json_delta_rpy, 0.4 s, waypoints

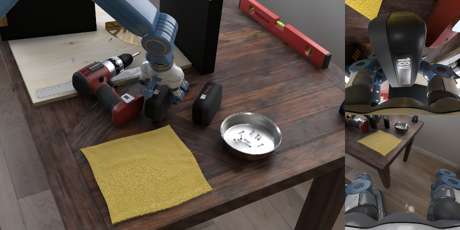R 393 -34 947, 34 81 -49, 94 -33 10, 115, tips 0 -72 116, 15 70 117, -15 70 117. L 354 609 830, -5 32 -94, -100 4 6, 40, tips 0 30 115, 15 -32 117, -15 -32 117. Camera 642 -267 1546, -21 72 -66, 95 32 4

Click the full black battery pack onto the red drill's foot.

{"right": {"position": {"x": -0.2, "y": -0.2, "z": 0.1}}, "left": {"position": {"x": -9.1, "y": 1.6, "z": -8.4}, "rotation": {"roll": -3.4, "pitch": 1.7, "yaw": 0.4}, "grip": 0.21, "thumb": {"thumb_x": 0.0, "thumb_y": -21.8, "thumb_z": -11.7}, "index": {"index_x": -0.1, "index_y": 20.9, "index_z": -8.9}, "middle": {"middle_x": -0.1, "middle_y": 19.9, "middle_z": -8.8}}}
